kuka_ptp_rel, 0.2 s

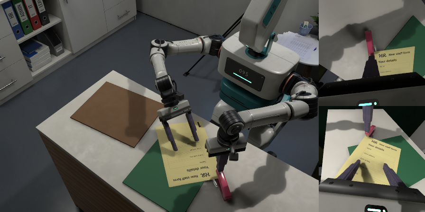R joints 100 28 -87 81 -66 56 -23, 572 32 34, 20 68 -71, 96 -29 0, 90. L joints 122 19 -119 50 -56 97 -97, 582 210 63, 0 0 -100, 84 -55 0, 0. Torso joints 97. Base. Camera 1146 480 1026, -47 -50 -73, -71 70 -1

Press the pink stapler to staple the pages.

L: PTP_REL {A1 0.20, A2 0.07, A3 0.07, A4 0.26, A5 -0.10, A6 -0.10, A7 0.23}
L: GRIP(40.0)
